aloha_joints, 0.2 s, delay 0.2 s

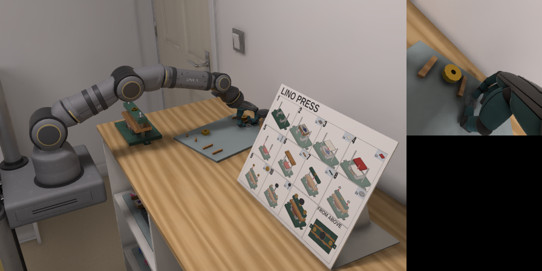R joints 5 63 11 46 -19 36 14, 719 -5 955, 0 0 -100, 100 -10 0, 10, tips 15 23 91, 15 54 92, 5 36 60. Torso joints 593. Base. Camera -3 -1328 1652, 34 83 -43, 91 -41 -7
[0.092, 1.093, 0.189, 0.798, -0.331, 0.627, 0.243, 0.12, 0.015, 0.023, 0.091, 0.015, 0.054, 0.092, 0.005, 0.036, 0.060, 0.593, 0.000, 0.000, 0.000]

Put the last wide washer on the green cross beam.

[0.098, 1.057, 0.200, 0.803, -0.324, 0.659, 0.224, 0.00, 0.015, 0.026, 0.089, 0.016, 0.049, 0.090, 0.005, 0.036, 0.055, 0.593, 0.000, 0.000, 0.000]
